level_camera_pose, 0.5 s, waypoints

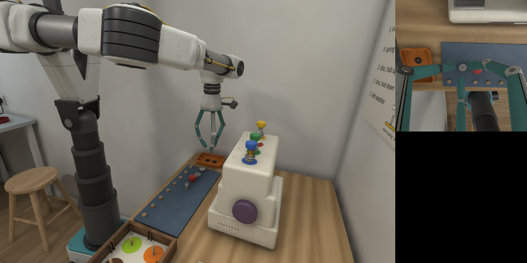R 51 344 731, 0 100 0, -81 0 -59, 25, tips 0 -19 199, 17 9 199, -16 9 199. Base. Camera 500, 0 36 93, 100 -1 0
R513586433500600500419500441025t500500500i500500500m500500500 B500500500

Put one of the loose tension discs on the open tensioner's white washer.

R506611447500600500419500441025i499500500m501500500
